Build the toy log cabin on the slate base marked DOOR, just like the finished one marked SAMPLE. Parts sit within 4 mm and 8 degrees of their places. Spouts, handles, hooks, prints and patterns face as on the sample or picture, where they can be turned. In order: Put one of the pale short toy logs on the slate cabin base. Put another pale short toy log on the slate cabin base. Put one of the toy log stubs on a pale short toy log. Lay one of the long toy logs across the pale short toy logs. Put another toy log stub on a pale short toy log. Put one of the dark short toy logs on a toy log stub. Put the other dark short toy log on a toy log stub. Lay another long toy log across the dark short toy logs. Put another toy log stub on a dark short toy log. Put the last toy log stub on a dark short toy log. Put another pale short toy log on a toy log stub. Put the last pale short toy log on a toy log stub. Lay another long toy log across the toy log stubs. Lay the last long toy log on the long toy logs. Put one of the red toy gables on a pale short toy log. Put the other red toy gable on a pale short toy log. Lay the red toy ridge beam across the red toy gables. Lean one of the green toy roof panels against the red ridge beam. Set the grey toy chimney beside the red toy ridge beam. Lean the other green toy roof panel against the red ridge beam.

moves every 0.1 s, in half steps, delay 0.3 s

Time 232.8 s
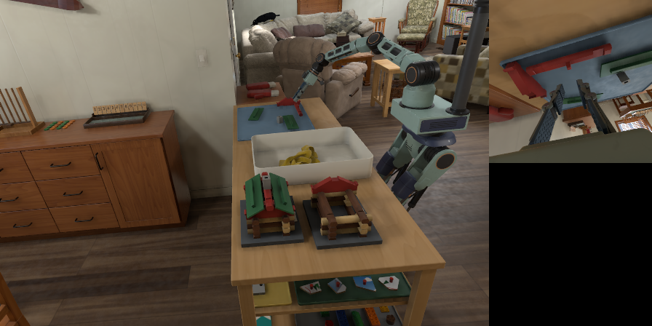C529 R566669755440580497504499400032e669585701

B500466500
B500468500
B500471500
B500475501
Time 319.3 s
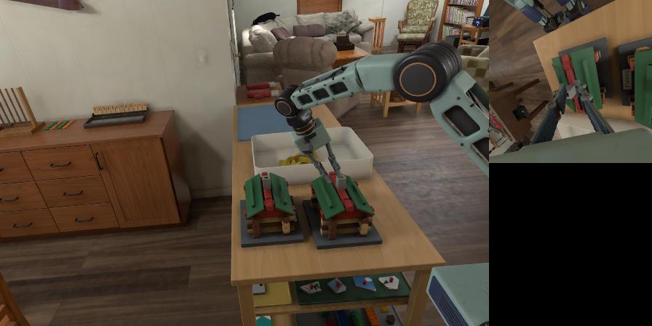C529 R559634458545589503411545495022e585542396

R506496492
hold
hold
hold
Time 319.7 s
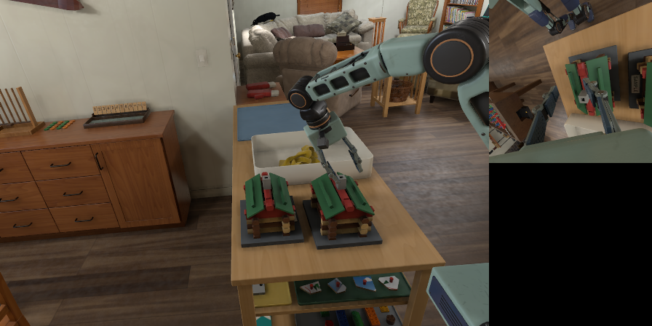C529 R566628451545589503411545495060e592534390

hold
hold
hold
hold
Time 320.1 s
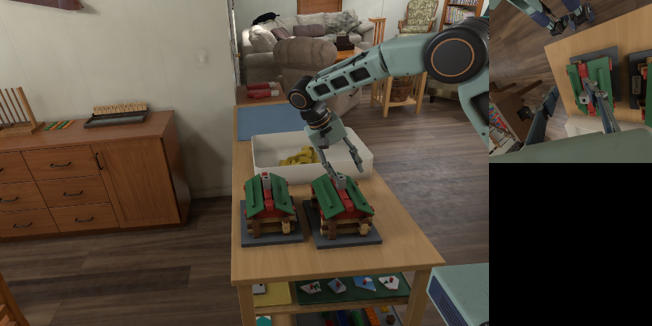C529 R566628450545589503411545495060e592534390

hold
hold
hold
hold
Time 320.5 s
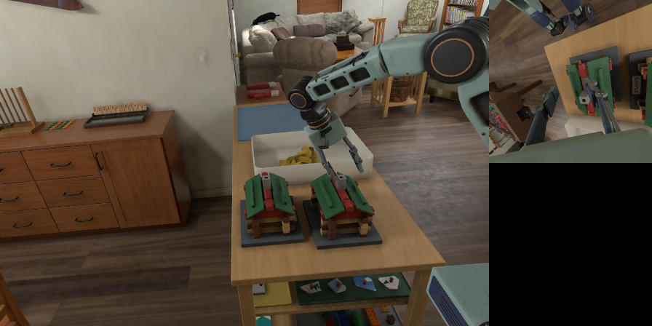C529 R566628450545589503411545495060e592534390

hold
hold
hold
hold
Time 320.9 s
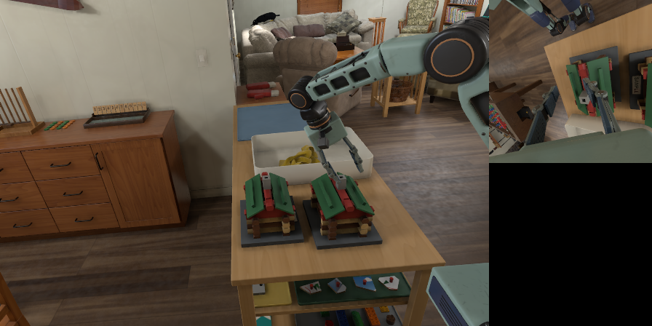C529 R566628450545589503411545495060e592534390

done
